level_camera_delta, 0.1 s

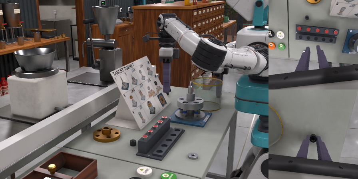R 496 587 1832, 0 100 0, 49 0 87, 24. L 123 366 1216, 0 100 0, 20 0 98, 23. Base. Camera 614, 0 29 96, 100 2 0

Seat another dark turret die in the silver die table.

R500492500500500500476 B500500500
